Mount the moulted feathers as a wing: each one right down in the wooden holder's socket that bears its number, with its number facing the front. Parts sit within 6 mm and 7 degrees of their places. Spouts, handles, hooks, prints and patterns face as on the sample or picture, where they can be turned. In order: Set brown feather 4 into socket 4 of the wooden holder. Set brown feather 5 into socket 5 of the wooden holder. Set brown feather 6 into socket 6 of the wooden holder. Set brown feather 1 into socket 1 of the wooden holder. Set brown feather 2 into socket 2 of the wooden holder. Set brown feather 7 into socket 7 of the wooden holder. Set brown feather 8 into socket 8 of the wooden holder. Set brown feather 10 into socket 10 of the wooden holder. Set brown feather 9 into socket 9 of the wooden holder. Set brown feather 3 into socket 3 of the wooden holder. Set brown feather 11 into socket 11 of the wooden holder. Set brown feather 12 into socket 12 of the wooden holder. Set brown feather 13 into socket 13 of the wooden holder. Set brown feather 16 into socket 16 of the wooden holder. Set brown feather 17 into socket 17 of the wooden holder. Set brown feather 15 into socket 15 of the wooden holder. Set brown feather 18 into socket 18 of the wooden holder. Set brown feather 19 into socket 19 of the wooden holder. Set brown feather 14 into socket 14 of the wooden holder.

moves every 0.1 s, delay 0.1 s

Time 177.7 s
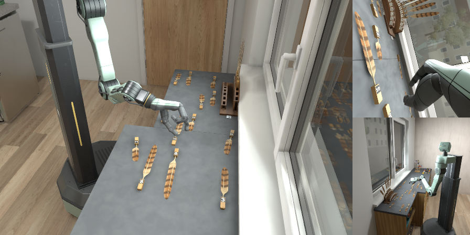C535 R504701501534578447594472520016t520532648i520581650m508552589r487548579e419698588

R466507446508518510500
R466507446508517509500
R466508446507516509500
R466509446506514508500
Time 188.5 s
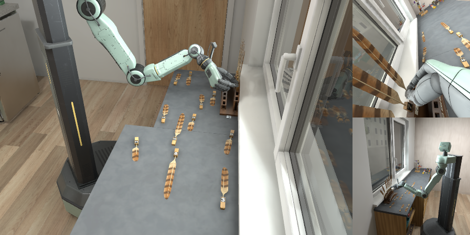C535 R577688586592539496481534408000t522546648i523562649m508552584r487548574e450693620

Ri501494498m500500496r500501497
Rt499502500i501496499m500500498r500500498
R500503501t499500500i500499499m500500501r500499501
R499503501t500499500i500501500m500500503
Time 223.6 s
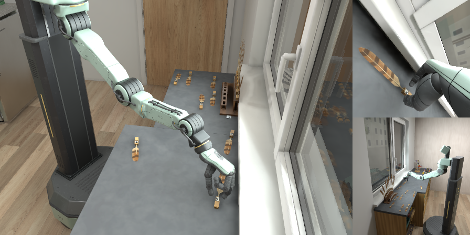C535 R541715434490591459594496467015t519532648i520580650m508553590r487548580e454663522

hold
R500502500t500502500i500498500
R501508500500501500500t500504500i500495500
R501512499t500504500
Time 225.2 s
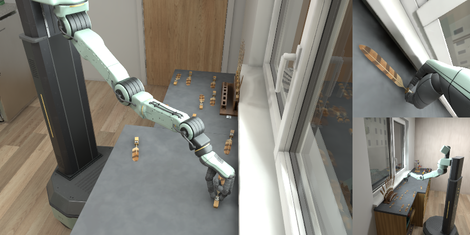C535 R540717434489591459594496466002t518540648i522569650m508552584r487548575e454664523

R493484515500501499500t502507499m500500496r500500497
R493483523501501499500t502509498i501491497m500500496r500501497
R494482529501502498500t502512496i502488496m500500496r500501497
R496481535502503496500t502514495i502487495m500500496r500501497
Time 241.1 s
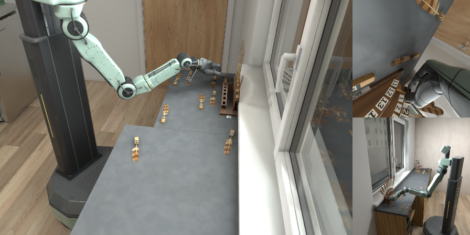C535 R570703642595521479512537592003t519540649i521570650m508554575r487552567e437703600

Rt502513496i502486495
Rt503515495i503484494
R500503499t503516495i503483494
R500505498i503484494
R499507497t503515496
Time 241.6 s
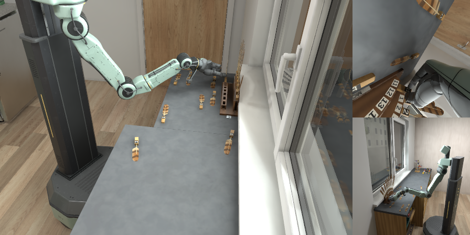C535 R571704642596521479512537592002t519541648i522570650m508554575r487552567e437703600

R499509495t503514496i502485495
R499509494
R499510494
R500508495
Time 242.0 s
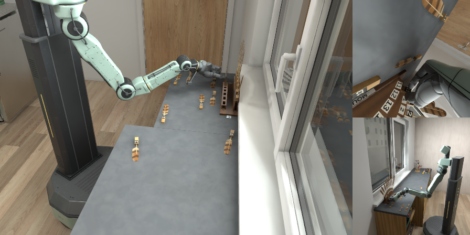C535 R570707640595521479512537592002t519541648i521570650m508554575r487552567e435704599

R500505496
Rt504513496i502485495
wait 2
Rt503507498i501492497
R499503498t500501500i500499500
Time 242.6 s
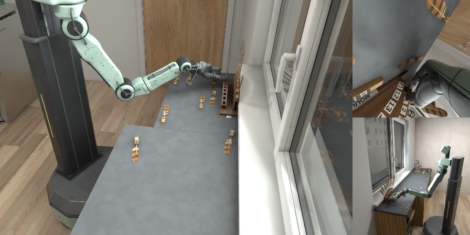C535 R570707640596521479512537592002t518541648i521571650m508554575r487552567e435704599

R497503499t500499500i500501500
R494501500t500499500
R490498502t500499500
R487496505501500500500t500498500i500501500
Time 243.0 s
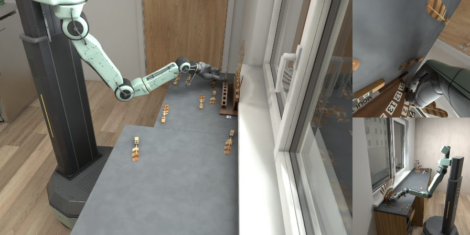C535 R567708639595521479512537592004t518540648i521572650m508554575r487552567e433705599

R486495509506505502500t500495500i499505500m500499503r500498504
R487495512512512505500t501492500i499508499m500499505r500497507
R490496513516516507500t502494500m500497507r500497508
R493496511517517507500m500500508r500499507
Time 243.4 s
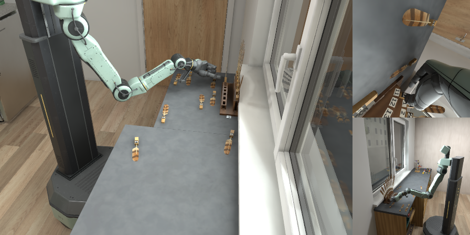C535 R562707644590531469524524594014t519533648i520579650m508552581r487549574e431705602

R495496510518518508500r500500505
R497497511519519508500m500502504r500500503
R498497512520519508500m500500503r500500502
R499497511521520509500m500500503
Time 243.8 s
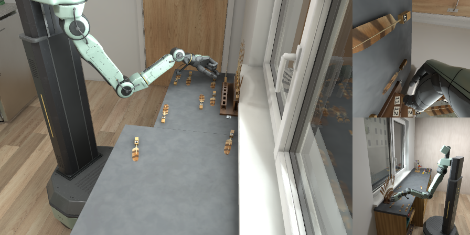C535 R559706649571555457552499585016t519532648i520581649m508552588r487548579e434703607

R499497510522521510500
R500497510524522510500
R500498511525524510500
R500498511526525511500
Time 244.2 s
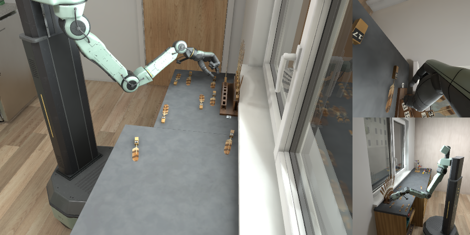C535 R558706653549577460576484563016t519532648i520581649m508553589r487549580e441697614

R501499510527525511500
R501500510527526511500
R501501509526526512500
R501502509526525511500
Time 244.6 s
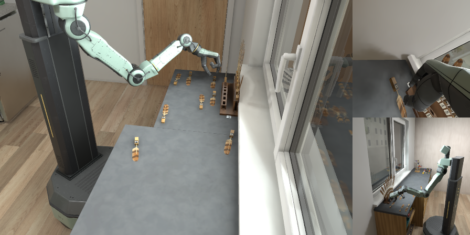C535 R557707659519597485597483515016t519532648i520581649m508553589r487549580e448690618

R503506507526525511500
R504509504524523510500
R505511500521520509500
R505511499515515506500
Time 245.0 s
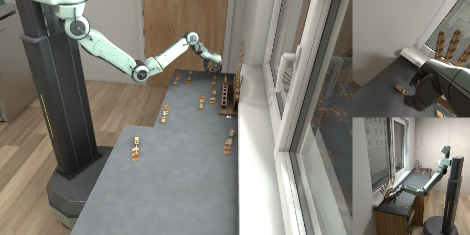C535 R558711661505599513598497482016t519532648i520581649m508553589r487549580e453686617

R505510497509508503500
R503508497504503501500
R501505499501501501500
hold
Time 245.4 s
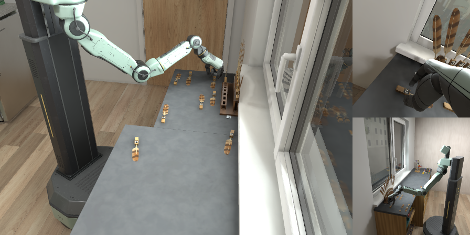C535 R560715661503598521597503474016t519532648i520581649m508553589r487549580e454686616

R500499500
hold
R500503499t500502500
R501509498500500499500t500504501i500497501
R501512498
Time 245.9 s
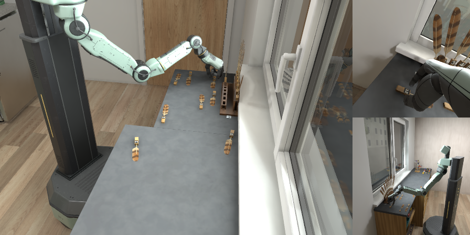C535 R560716661503598520597502474015t520533648i520581650m508553589r487549580e454686616

R500509499t500504500i500496500
Rt500506500i501494500
R500501500i501494500
R500502500t500505500i501494500
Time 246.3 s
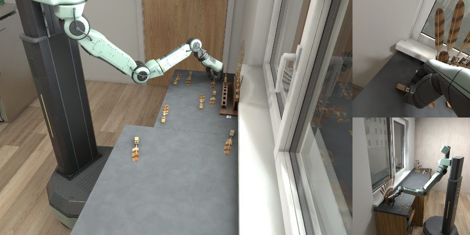C535 R560718660504598521597502474006t520539649i521575651m508553589r487549580e453687615

Rt500505500i501493500
Rt500503499i500496499
Rt500509497i501490497m500500498r500500498
R499501500t501516495i502484494m500500496r500500496
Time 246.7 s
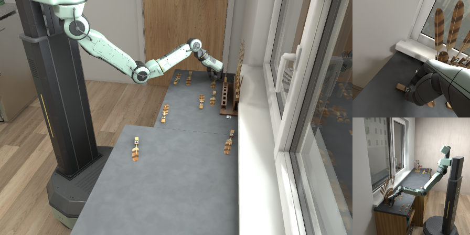C535 R560718660504598520597501474003t520541649i521573651m508553589r487549580e453687615

R499498500t502518494i504481493
R499494500t502516495i503483494m500500496r500500496
R500488500t501511497i501489497m500500496r500500497
R500484499497498499500t501509497i500491497m500500496r500500497
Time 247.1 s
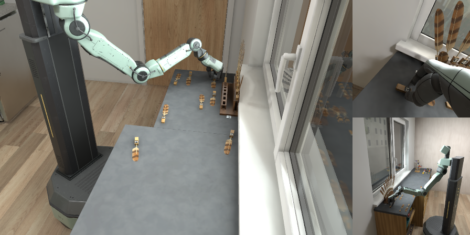C535 R560717660504598520597502474001t519542649i522571650m508553584r487549574e454687616

R501480498491493496500m500500496r500501497
R500479497485486493500m500500496r500501497
R499481495479481490500m500500496r500501497
R499484494476478489500i502490497r500501497
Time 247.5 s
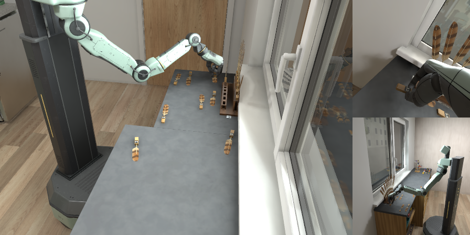C535 R560708658510599505599491490002t519542649i521572650m509553579r487550571e453687617

R499486493474476488500t502512497i502488497m500501498
R499489492474476488500t502514496i502486496r499501498
R498491492474476488500t502515496i502484495r499501499
R498491491474476488500t502517495i503482494
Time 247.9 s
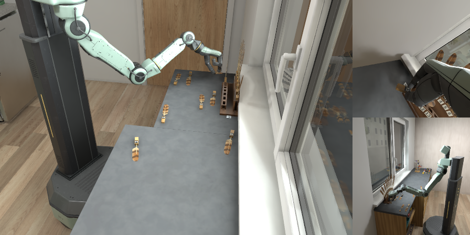C535 R561702653535589471590477537002t520542649i521572651m509554576r486551567e447692616

R498492490474476487500t502518494i503481493
R498493488474477487500
R498494488475478488500
R499494488477478489500
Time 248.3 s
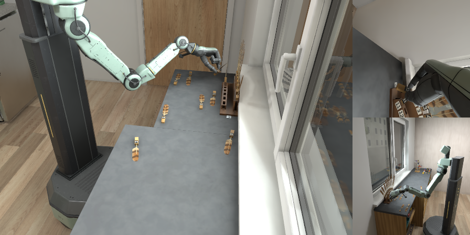C535 R561697648563565458566484573001t520542649i521571651m509554576r486551567e439699611

R501495488478480490500
R501496487479482491500
R502497487480482491500
R504499486481483491500
